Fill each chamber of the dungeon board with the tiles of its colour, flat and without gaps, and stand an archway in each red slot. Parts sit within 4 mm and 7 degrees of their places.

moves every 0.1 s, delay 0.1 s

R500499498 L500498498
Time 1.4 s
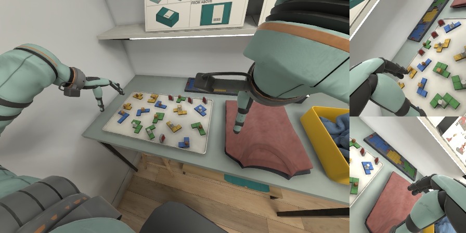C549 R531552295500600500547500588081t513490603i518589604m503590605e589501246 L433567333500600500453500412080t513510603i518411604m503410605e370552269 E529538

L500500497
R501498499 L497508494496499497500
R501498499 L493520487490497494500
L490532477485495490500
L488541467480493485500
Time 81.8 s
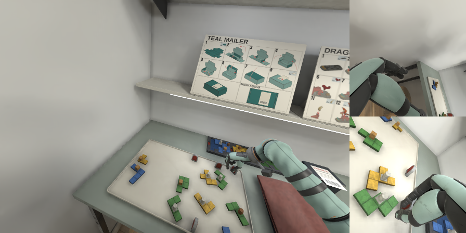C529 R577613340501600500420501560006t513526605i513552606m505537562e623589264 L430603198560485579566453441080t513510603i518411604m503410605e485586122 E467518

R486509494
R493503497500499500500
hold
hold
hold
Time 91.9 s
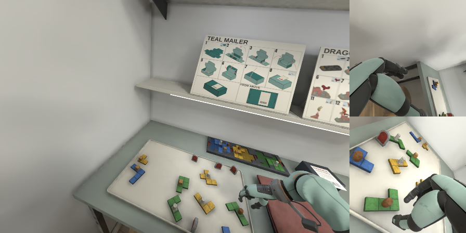C529 R581617306501600500410500543017t513519605i512560605m506537562e623585230 L430603198560485579566453441080t513510603i518411604m503410605e486586123 E467518

R491506494499491501500
R496502498
hold
hold
R500499500
R501502500t500505500i501496500
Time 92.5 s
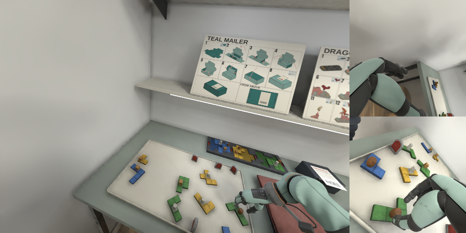C529 R578620303500600500405500532017t513519605i512560605m506537562e623586231 L430603198560485579566453441080t513510603i518411604m503410605e485586123 E467518

R501508501501500500500
R501511501t500505500i500496500
R500510500t500504500i500497500
R500507500t500504500i500497500
Rt500504500i500496500
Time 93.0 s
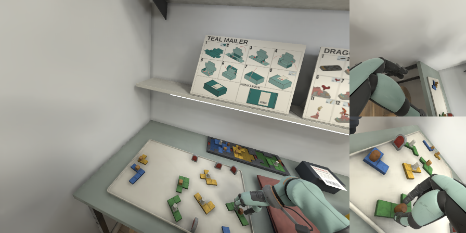C529 R578624304500600501405500532009t513524605i513555605m506537562e622589230 L430603198560485579566453441080t513510603i518411604m503410605e485586123 E467518

Rt500505500
Rt500501500i500499500
Rt500505498i501496498m500500499
Rm500500497
R502495502500502500500t500506498i501494499
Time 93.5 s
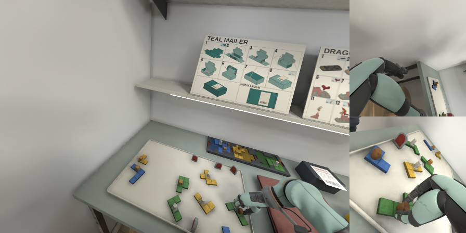C529 R578625304500600500405500532005t513527605i513554605m506537562e621590230 L430603198560485579566453441080t513510603i518411604m503410605e486586123 E467518

R506489505500505500500m500500497
R514480512500509500500m500500497e505492504
R523471520500516500500
R531472526500521500500
R537480531500525500500
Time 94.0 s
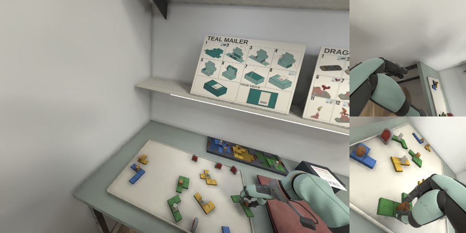C529 R585617309500600500411500546005t513528604i513553605m506537557e624585232 L430603198560485579566453441080t513510603i518411604m503410605e486586123 E467518

R540489534500527499500m500500499
R541496534500528499500e503499512
R541498535501529499500e501504515
R541499535501529499500
R542499534500528499500
